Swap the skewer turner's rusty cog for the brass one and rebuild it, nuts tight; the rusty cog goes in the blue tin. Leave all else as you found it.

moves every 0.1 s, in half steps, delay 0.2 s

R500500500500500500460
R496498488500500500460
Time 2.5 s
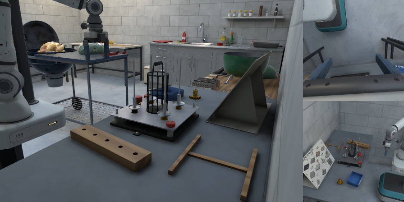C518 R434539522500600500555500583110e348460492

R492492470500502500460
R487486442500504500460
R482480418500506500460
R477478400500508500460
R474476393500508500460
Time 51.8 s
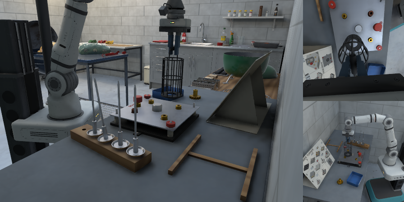C518 R527526478499600500413499550014e433466494

R590510562
R586518560
R582532555
R574548550
R560566541
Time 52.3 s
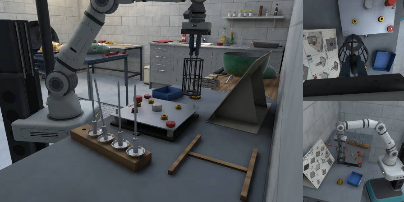C518 R547530492499600500413499550014e455478497

R541576530
R520566515
R506550505
R500532500
R497520500
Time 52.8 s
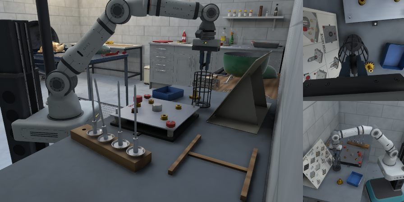C518 R557547499500600500413500550014e464485500

hold
hold
R499498498
hold
R500500500500500500520
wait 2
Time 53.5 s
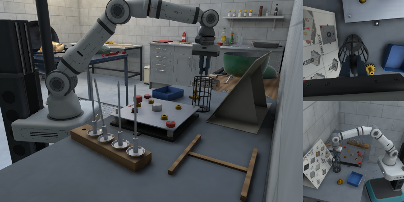C518 R557550498500600500413500550014e464485500

hold
hold
hold
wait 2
R499490498
R499476498
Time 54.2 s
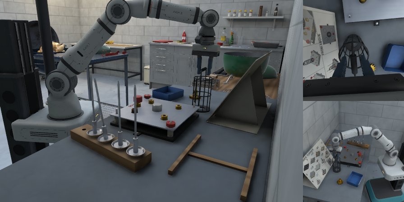C518 R557550499500600500413500550034e464485500

R500460500
R497452500500504500514
R486444498502520499500
R470444492503538498500
R444464483502552496500
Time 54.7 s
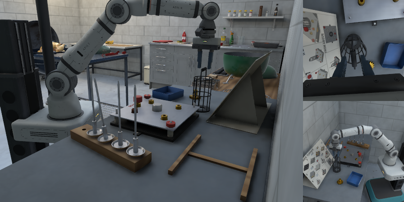C518 R556541498500600501416500555042e463484500

R421496475502560496500
R409522471504562495500
R405536469504562495500
R398546466504562495500
R390552462502564496500
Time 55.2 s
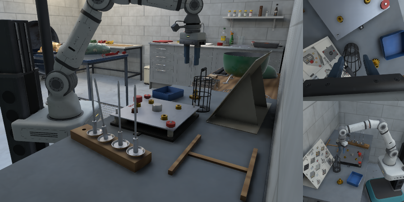C518 R534542491506600502460500591048e441470497

R385554461501564494500
R385556461501564494500
R382556460499562496500
R384554459499562496500
R393550462498558497500
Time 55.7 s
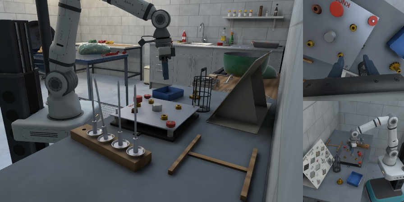C518 R505556481512599498516500599048e415461497

R407544468498552497500
R431534478499538498500
R455522485499524498500
R477510492498512501500
R489504495
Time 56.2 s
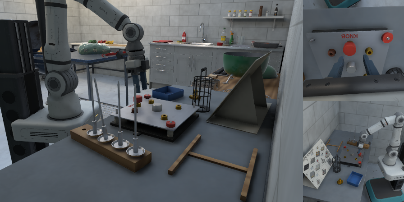C518 R486565475514599492549500587048e400459499

R497502500500502500500
R500500500
hold
hold
R500504500500490500500
R500508500500480500500
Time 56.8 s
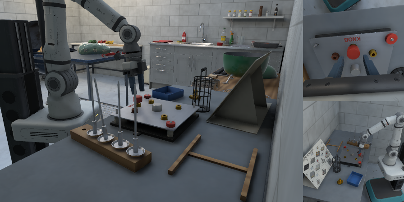C518 R485565475514599492551500586048e400459500

R498512501500472500500
R500514503500472500500
R501524502500478500500
R500532500500486500500
R500534500
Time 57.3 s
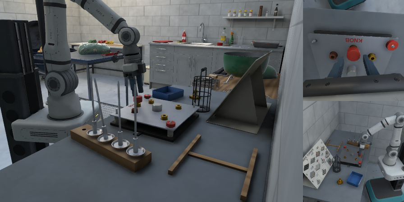C518 R485569475515599495532500595048e401459499

R500530500
R500518500
hold
hold
R500500500500500500460
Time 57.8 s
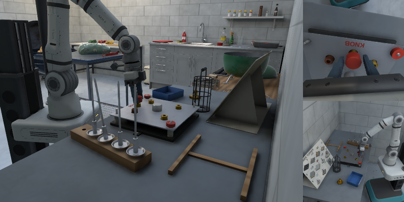C518 R485575475515599495529500596048e405460498

R500500500500500500460
R500500500500500500460
R498498501500500500460
R500500500500500500490
R500500500500500500490
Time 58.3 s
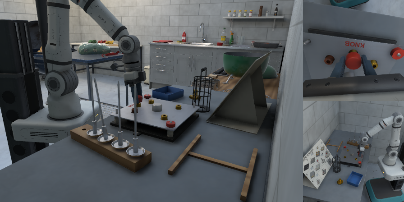C518 R485575475515599495529500596037e405460498

R500500500500500500490
R500500500500500500490
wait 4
R500488500
R500474500
R500456500
R500444500
R499424498
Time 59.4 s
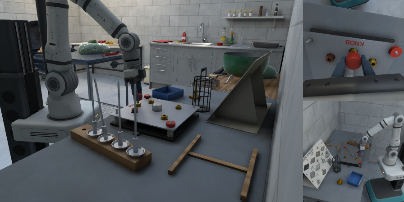C518 R485570475515599495529500596036e402459499

R495408496
R488402486500502500500
R480412478
R469442463500506500500
R457472449500508500500
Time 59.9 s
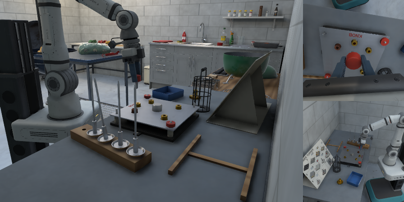C518 R482546472515599495530500595036e390460502

R443492432500510503500
R431500422498512501500
R423502415498514501500
R422500413498514501500
R423500410498514501500
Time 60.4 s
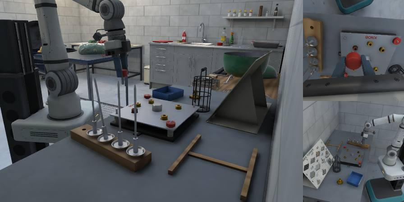C518 R465544453515599494540500592036e384460509

R424502412498514501500
R427502417498514501500
R433502422500512503500
R448512436500510503500
R462530453498508501500
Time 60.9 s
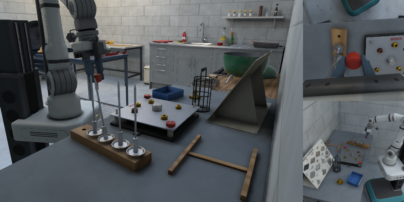C518 R448545434514599493550500587036e389460511

R474562470
R482590478500502500500
R491604487
R494600492
R496574498
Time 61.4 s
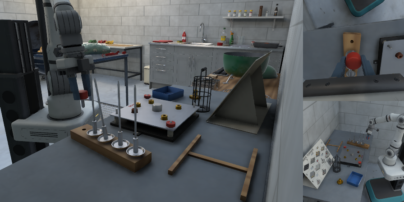C518 R442562425513599492553499585036e396459502

R499548498
R501524502
R501512502
hold
hold
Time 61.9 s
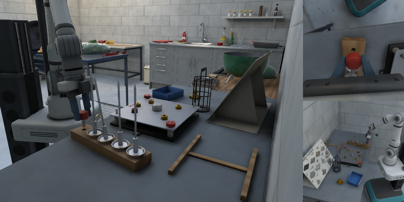C518 R441574425513599492553500585036e399459496

hold
R500510500
R500522500497500500500
R500532500
R500536500
R500532500
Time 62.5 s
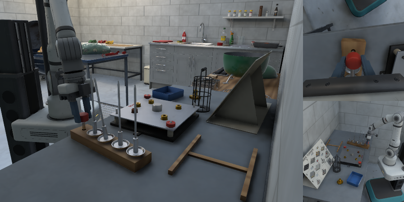C518 R441578425513599491553501585036e400460493

R500522500
hold
R500504500
hold
hold
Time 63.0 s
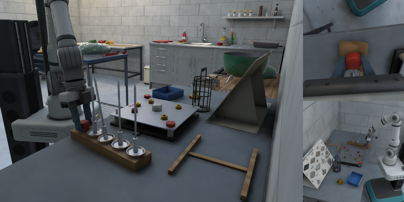C518 R441582425514599491553501585036e402460490

R500500500
hold
hold
hold
R500500500500500500512
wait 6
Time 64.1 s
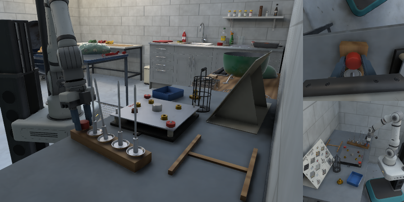C518 R441582425513599491553501585048e402460490

hold
hold
hold
hold
hold
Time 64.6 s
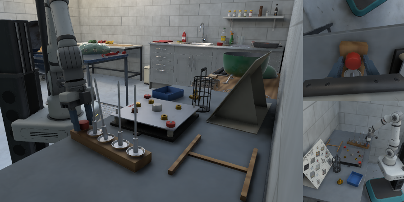C518 R441582425513599491553501585048e402460490

hold
hold
R500494500
R500484500
R500472500
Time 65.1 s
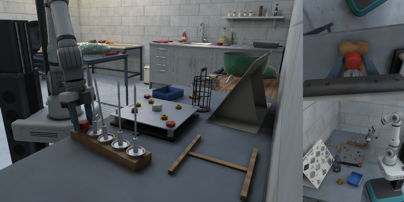C518 R441582425513599491553501585048e402460490

R500458500501502502493
R500428500501514502500
R500400503502524503500
R501390504502530503500
R502400506502528503500
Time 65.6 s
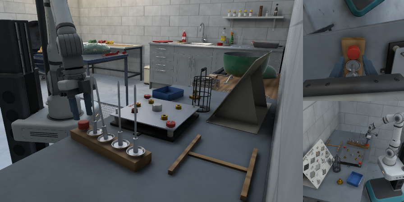C518 R441564426511599490562501578041e397459500

R506428508504522502500
R509454513504516502500
R524480517503514500500
R543494523501516502500
R574500522502522503500
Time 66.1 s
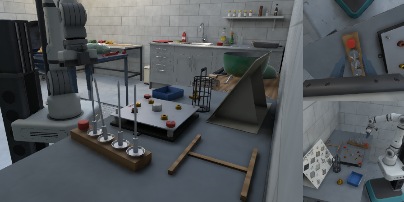C518 R445550429508599491575500566041e392460507

R600500513504528502500
R620500501504532502500
R627500494504534502500
R631502489506534501500
R632502483504536499500
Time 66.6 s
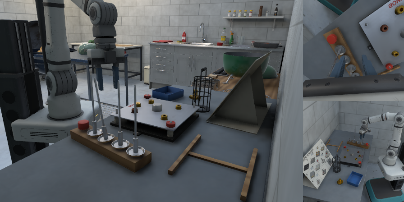C518 R469550431503600492589502546041e403460495

R630504480504538499500
R629510478504538499500
R623530480506540498500
R609552482506540498500
R581574487506538498500
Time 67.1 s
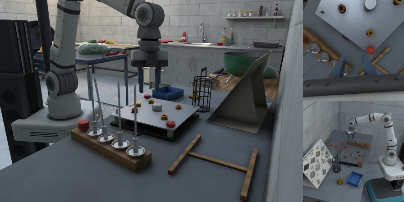C518 R505554426500600497599501511041e429467479

R550582492504534499500
R524568496503526498500
R508546497502516499500
R500524497500508497500
R499512498
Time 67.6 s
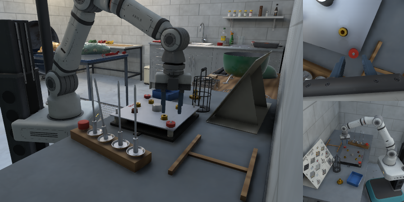C518 R515570424499600500599501488041e443475471

R500504500
R500502500500500500500
R500500500
hold
R498502501
R498516501
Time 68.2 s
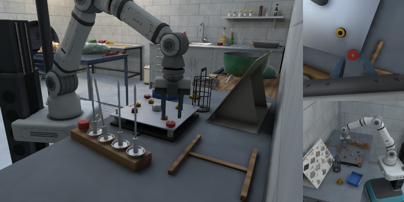C518 R515571424500600500599500487041e443476471

R500534500
R500542500
R500538500
R500520500
hold
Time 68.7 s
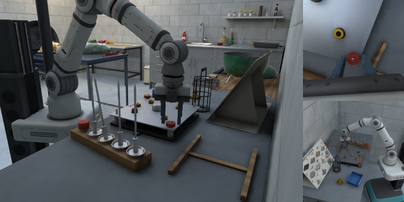C518 R515579424500600500599500487041e445477469

hold
R498500501500500500460
hold
hold
hold
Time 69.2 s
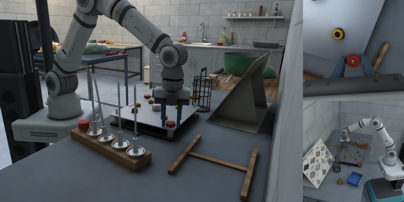C518 R515580424500600500599500487029e446478469

hold
hold
R500500500500470500500
R500500500500438500500
R502498499500408500500
R502498499500392500500
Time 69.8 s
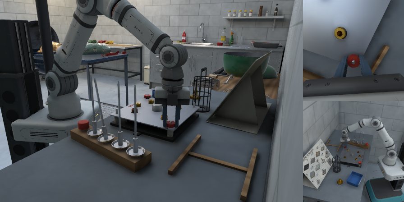C518 R515580424500600500599500515029e446478469

R502498499500384500500
R502498499500384500500
R502498499500384500500
R502498499500384500500
R503498500500382500500
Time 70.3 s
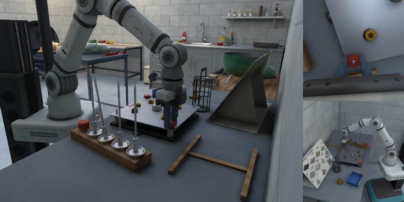C518 R514580424500600500548500588029e445478469

R503498500500382500500
R503498500500384500500
R503498500500384500500
R503498500500384500500
R501498502500384500500
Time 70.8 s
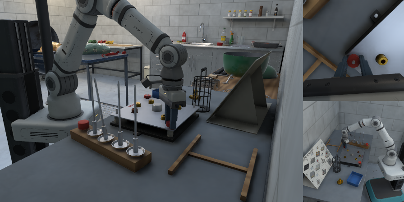C518 R514580424500600500448500585029e445478469

R501498502500382500500
R501498502500382500500
R501498502500384500500
R501498502500386500500
R501498502500400500500
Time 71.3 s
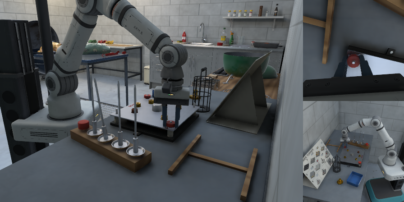C518 R515580424500600500400500498029e445478469

R500498503500420500500
R500498503500452500500
R500498503500482500510
hold
hold
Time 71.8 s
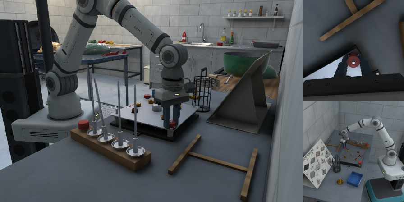C518 R515580424500600500418500443029e445478469

R500500500500500500500
hold
hold
hold
R499500498500532500500
R500500500500568500500
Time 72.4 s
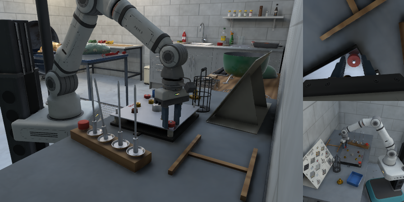C518 R515580424500600500418500443039e445478469

R500500500500598500500
R500500500500614500500
R500500500500622500500
R500498500500624500500
R498498501500626500500
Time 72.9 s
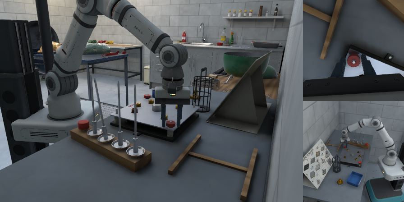C518 R515580424500600500406500535039e445478469

R500498500500626500500
R500500500501624502500
R500500500501624502500
R500500500500624500500
R500500500500626500500
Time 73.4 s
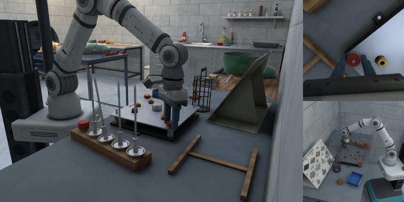C518 R515580424500600500479500598039e446478469

R500500500500626500500
R500500500500624500500
R498498501500624500500
R498498501500626500500
R499500498500626500500
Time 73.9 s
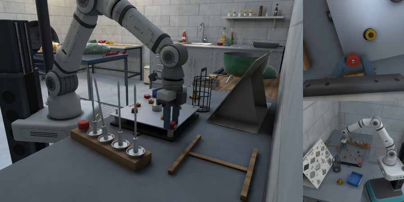C518 R515580424500600500585500552039e446478469

R500500500500624500500
R500500500500624500500
R500500500500624500500
R500500500500624500500
R500500500500626500500
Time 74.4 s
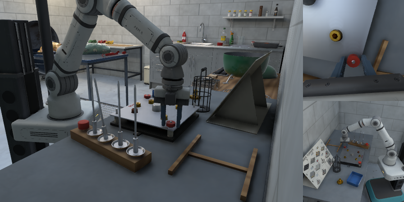C518 R515580424500600500590500456039e445478469

R500500500500626500500
R500500500500622500500
R500500500500606500500
R500498500500586500500
R500498500500552500500
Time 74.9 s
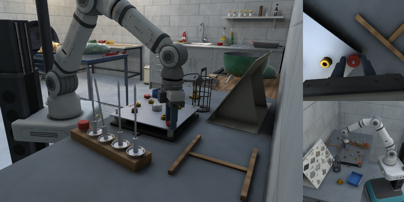C518 R515580424500600500505500400039e446478469

R500498500500520500461
R500500500
hold
hold
hold
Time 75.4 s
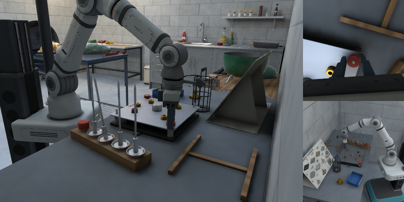C518 R515580424500600500482500402029e446478469

hold
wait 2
R498500501500468500500
R498500501500432500500
R498500501500402500500
R498500501500386500500
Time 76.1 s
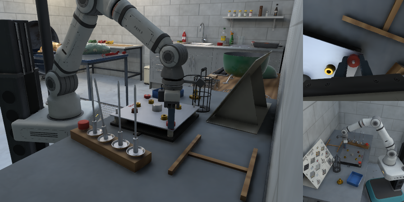C518 R515580424500600500513500401029e445478469

R500500500500378500500
R500500500500376500500
R500500500500374500500
R500500500500374500500
R500500500500374500500
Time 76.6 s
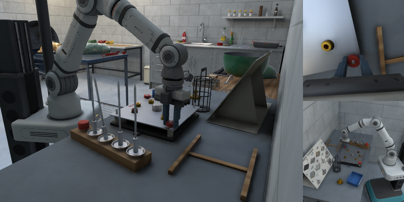C518 R515580424500600500594500466029e446478469

R500500500500376500500
R502500499500376500500
R502500499500374500500
R502500499500374500500
R502500499500376500500
